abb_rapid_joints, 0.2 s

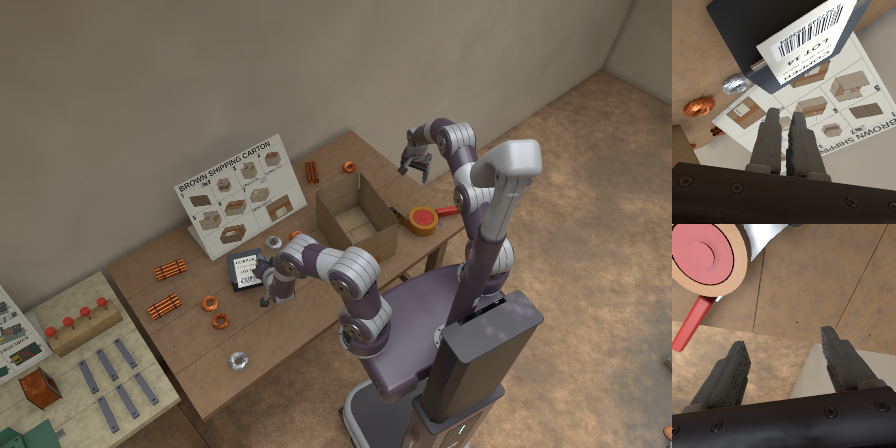R joints 12 53 -1 82 -10 37 51, 570 -316 168, 12 -13 -98, 82 58 2, 72. L joints 27 13 86 68 -33 -52 -37, 512 308 127, 89 -3 -45, 35 69 63, 12. Torso joints 768. Base. Camera -430 518 1494, 55 -28 -78, -47 -88 -1
T_ROB_R: MoveAbsJ [11.5,53.3,-0.5,81.9,-10.1,37.4,51.0], vmax, fine, tool0;
T_ROB_R: g_MoveTo 72.0;
T_ROB_L: MoveAbsJ [26.7,13.4,85.9,67.9,-32.9,-52.1,-37.4], vmax, fine, tool0;
T_ROB_L: g_MoveTo 12.0;
Set_torso [768.0];
Set_base [0.0,0.0,0.0];

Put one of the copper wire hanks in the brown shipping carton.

T_ROB_R: MoveAbsJ [11.5,53.3,-0.5,81.9,-10.0,37.4,51.0], vmax, fine, tool0;
T_ROB_L: MoveAbsJ [27.7,8.8,86.2,71.8,-17.5,-45.5,-38.5], vmax, fine, tool0;
T_ROB_L: g_MoveTo 20.0;
